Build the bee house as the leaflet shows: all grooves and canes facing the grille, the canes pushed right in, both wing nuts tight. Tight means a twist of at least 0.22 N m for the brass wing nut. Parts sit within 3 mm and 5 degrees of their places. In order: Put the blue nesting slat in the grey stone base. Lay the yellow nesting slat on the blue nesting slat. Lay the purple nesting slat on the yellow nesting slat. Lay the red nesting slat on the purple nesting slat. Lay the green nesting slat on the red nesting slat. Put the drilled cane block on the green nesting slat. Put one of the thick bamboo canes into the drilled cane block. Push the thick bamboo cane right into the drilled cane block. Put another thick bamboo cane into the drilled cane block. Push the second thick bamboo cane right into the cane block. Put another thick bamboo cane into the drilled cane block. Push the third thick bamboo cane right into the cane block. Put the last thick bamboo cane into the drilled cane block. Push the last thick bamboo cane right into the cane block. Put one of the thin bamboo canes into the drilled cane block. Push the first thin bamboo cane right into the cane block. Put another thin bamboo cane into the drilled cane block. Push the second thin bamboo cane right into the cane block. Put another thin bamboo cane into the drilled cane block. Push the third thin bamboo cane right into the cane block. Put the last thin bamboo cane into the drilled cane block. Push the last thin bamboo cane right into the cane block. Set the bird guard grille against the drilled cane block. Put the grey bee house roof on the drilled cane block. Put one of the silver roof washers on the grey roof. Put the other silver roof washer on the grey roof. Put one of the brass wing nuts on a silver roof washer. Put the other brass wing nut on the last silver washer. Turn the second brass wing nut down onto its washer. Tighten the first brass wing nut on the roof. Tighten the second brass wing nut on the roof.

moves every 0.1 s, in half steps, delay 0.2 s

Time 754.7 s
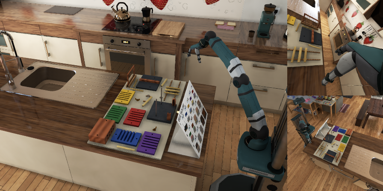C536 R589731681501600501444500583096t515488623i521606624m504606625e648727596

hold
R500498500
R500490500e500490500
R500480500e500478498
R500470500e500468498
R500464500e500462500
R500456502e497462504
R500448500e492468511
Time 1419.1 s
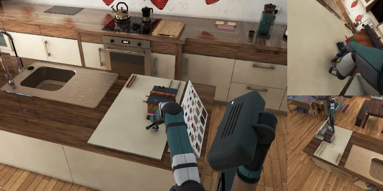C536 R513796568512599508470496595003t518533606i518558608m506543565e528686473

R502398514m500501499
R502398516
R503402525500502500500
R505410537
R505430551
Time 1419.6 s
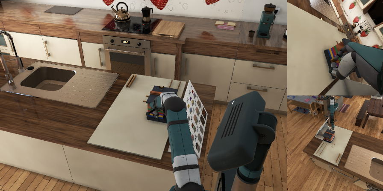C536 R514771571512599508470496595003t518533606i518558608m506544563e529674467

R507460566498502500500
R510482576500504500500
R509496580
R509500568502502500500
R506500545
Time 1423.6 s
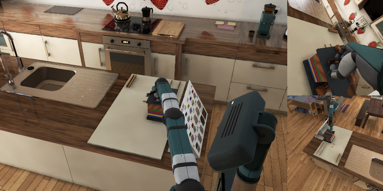C536 R517759597510599507477495597015t517526606i517568608m506543573e530699478

R504472456503504504500
R505472432507506505500
R506468412509508507500
R507466400509508509500
R508466396507508509500
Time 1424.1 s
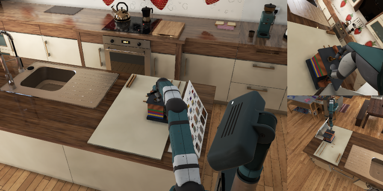C536 R517752588507599510480491598015t517526606i517568608m506543574e531678470

R507468402507508509500
R506472410507508509500
R503480430505506507500
R502488454501504504500
R501494476500502502500
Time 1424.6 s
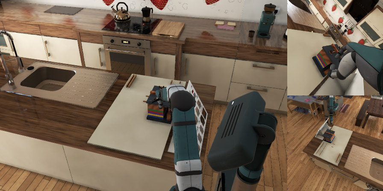C536 R519742560499598521489479597015t517526606i517568608m506543574e533652448

R501498490
hold
hold
hold
B499500502
B497500506
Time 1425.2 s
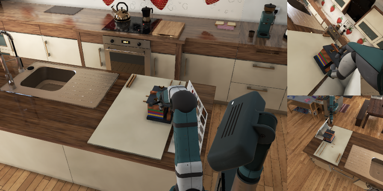C536 R519741555498598521491479597015t517526606i517568608m506543574e534648442

B493500513
B489500521
R500500500 B485500528
B481499535
B478499542
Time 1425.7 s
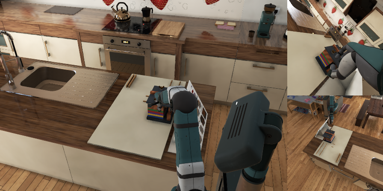C536 R516741554497598521487479597015t517526606i517568608m506543574e534648441

R500498498 B475499547
B472499552
R498500500 B468498559
B466498564
B463498568
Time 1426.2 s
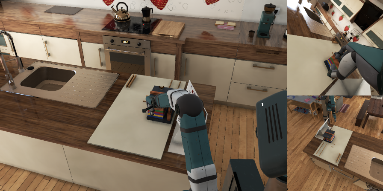C536 R502741544494598520472479594015t517526606i517568608m506543574e539648436

B461497572
B460497576
B458497578
B457497580
R500500500 B456496583
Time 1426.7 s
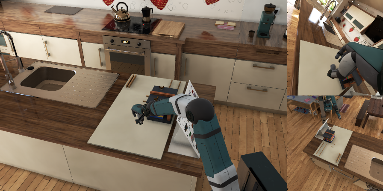C536 R484741523489598518448479583015t517526606i517568608m506543574e548648429

B455496584
B455496584
R500500500500500500500 B455496584
B455496583
B456496581
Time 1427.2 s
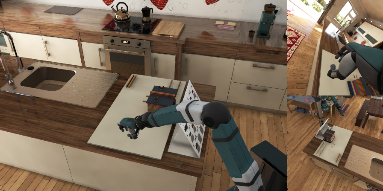C536 R472741498484598514427479565015t517526606i517568608m506543574e561648424

B457496579
B458497576
B460497573
B463497571
B465497567
